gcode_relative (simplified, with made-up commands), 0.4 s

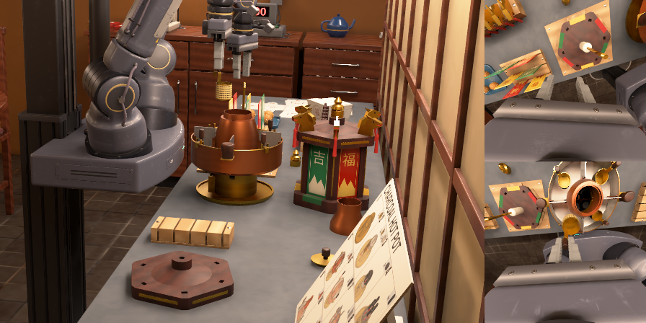R 259 113 334, -1 -1 -100, -1 -100 1, 12. L 284 410 261, 0 0 -100, -41 -91 0, 44. Base. Camera 560 -1842 651, -11 95 -28, 99 13 4

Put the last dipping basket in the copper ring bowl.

T1 G91 G1 X-8.2 Y9.4 Z-57.0 A-0.2 B-0.1 C-4.0 S7.8
